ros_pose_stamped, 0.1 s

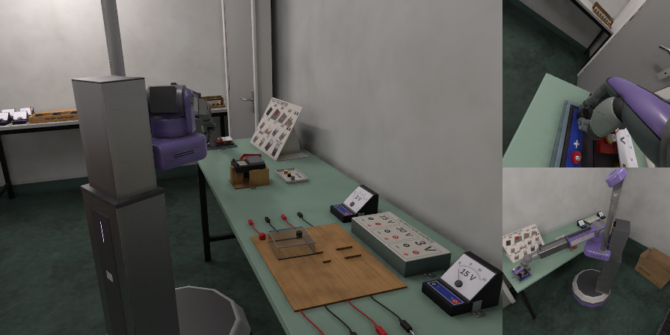R 662 569 43, 0 0 -100, 75 67 0, 11, tips 12 33 122, 23 59 122, 6 60 123, -8 29 64, -17 31 57. Base. Camera -777 -1274 606, 67 68 -31, 71 -71 -4
pose: {position: {x: 0.6622, y: 0.5686, z: 0.0428}, orientation: {x: 0.409, y: 0.912, z: 0.001, w: 0.000}}
gripper: {position: 0.0112}
thumb: {thumb_x: 0.0124, thumb_y: 0.0330, thumb_z: 0.1215}
index: {index_x: 0.0234, index_y: 0.0588, index_z: 0.1221}
middle: {middle_x: 0.0063, middle_y: 0.0596, middle_z: 0.1227}
ring: {ring_x: -0.0078, ring_y: 0.0288, ring_z: 0.0645}
little: {little_x: -0.0170, little_y: 0.0310, little_z: 0.0567}
base: {forward: 0.0000, left: 0.0000, turn_left: 0.000}

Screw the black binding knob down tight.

pose: {position: {x: 0.6621, y: 0.5684, z: 0.0432}, orientation: {x: 0.408, y: 0.913, z: 0.000, w: 0.000}}
gripper: {position: 0.0000}
thumb: {thumb_x: 0.0223, thumb_y: 0.0563, thumb_z: 0.1113}
index: {index_x: 0.0214, index_y: 0.0495, index_z: 0.1194}
middle: {middle_x: 0.0053, middle_y: 0.0463, middle_z: 0.1164}
ring: {ring_x: -0.0080, ring_y: 0.0291, ring_z: 0.0631}
little: {little_x: -0.0165, little_y: 0.0310, little_z: 0.0575}
base: {forward: -0.0001, left: 0.0000, turn_left: 0.000}
